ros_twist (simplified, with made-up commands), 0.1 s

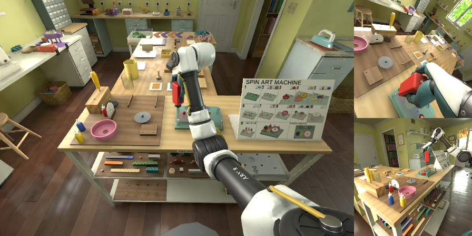R 608 -266 230, -1 8 -100, 100 8 -1, 36, tips 10 20 124, 23 69 125, 8 72 125, -11 44 57, -22 42 51. Base. Head -23 42. Camera 76 -35 617, 67 -29 -69, -39 -92 0

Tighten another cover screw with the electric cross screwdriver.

twist: {linear: {x: 0.000, y: 0.000, z: 0.000}, angular: {x: 0.00, y: 0.00, z: 0.00}}
gripper: {position: 0.020}
thumb: {thumb_x: 0.000, thumb_y: 0.000, thumb_z: 0.000}
index: {index_x: 0.000, index_y: 0.000, index_z: 0.000}
middle: {middle_x: 0.000, middle_y: 0.000, middle_z: 0.000}
ring: {ring_x: 0.000, ring_y: 0.000, ring_z: 0.000}
little: {little_x: 0.000, little_y: 0.000, little_z: 0.000}
cmd_vel: {linear: {x: 0.000, y: 0.000}, angular: {z: 0.00}}
head: {pan: 0.00, tilt: 0.00}
